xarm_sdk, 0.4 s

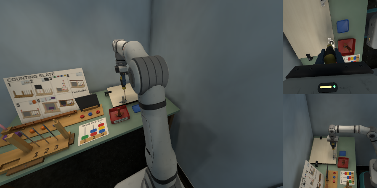R 591 -24 202, -1 1 -100, -100 9 1, 31. Base. Camera 3 113 515, 74 -34 -58, -42 -91 0
arm.set_servo_cartesian([591.1, -23.6, 202.2, 179.5, 0.6, -95.3])
arm.set_gripper_position(240)
base.move(0.0, 0.0, 0.0)

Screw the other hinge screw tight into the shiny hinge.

arm.set_servo_cartesian([591.8, -25.1, 201.8, 179.6, 0.9, -41.6])
arm.set_gripper_position(1)
base.move(0.1, 0.0, 0.0)
